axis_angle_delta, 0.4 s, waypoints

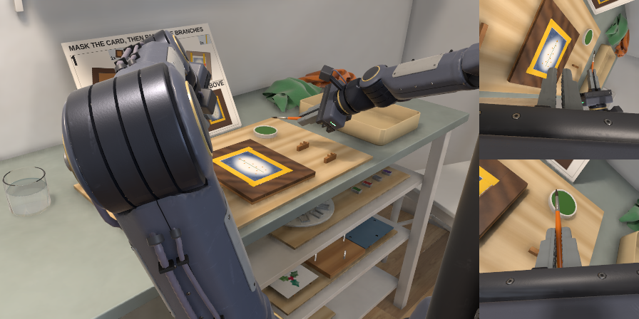R 617 -205 93, 76 31 -57, 63 -58 52, 7. L 468 109 191, 56 -50 -66, 49 -44 75, 6. Base. Camera -265 373 506, 81 -37 -45, -41 -91 3

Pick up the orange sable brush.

right position: 3.0 1.4 2.1; rotation: -0.72 -0.27 0.63 49.0; gripper: 0.0
left position: 0.0 0.0 0.0; rotation: -0.16 0.60 -0.78 0.1; gripper: 0.8
base: 0.0 0.0 0.0
